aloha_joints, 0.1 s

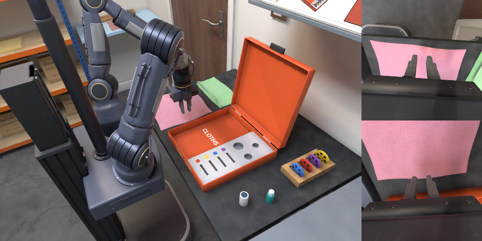R joints -33 34 8 110 -25 52 151, 351 11 56, 0 0 -100, 100 -4 0, 20. L joints -22 14 -22 122 -21 47 -76, 358 228 55, 0 0 -100, 100 -2 0, 20. Torso joints 423. Base. Camera 28 -776 725, 26 71 -65, 90 -43 -10
[-0.380, 0.242, -0.384, 2.134, -0.363, 0.813, -1.330, 0.18, -0.577, 0.600, 0.136, 1.917, -0.441, 0.910, 2.627, 0.18, 0.423, 0.000, 0.000, 0.000]

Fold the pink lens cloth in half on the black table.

[-0.372, 0.257, -0.382, 2.140, -0.363, 0.792, -1.339, 0.54, -0.568, 0.610, 0.132, 1.926, -0.444, 0.884, 2.623, 0.55, 0.422, 0.000, 0.000, 0.000]
